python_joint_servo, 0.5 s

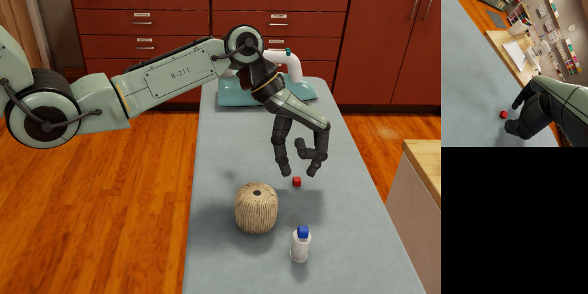R joints 18 21 82 -32 -76 20, 618 -293 904, -24 -24 -94, 71 -71 0, 16, tips 19 32 149, 20 81 150, 8 52 89, -13 48 80. Torso joints 739. Camera 77 -612 1389, 58 57 -58, 71 -70 1
arm.servo_j([0.319, 0.362, 1.436, -0.559, -1.333, 0.353])
arm.gripper.move(0.016)
arm.move_thumb(0.019, 0.032, 0.149)
arm.move_index(0.020, 0.081, 0.150)
arm.move_middle(0.008, 0.052, 0.089)
arm.move_ring(-0.013, 0.048, 0.080)
torso.move(0.739)

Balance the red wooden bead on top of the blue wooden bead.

arm.servo_j([0.316, 0.359, 1.373, -0.570, -1.279, 0.392])
arm.gripper.move(0.015)
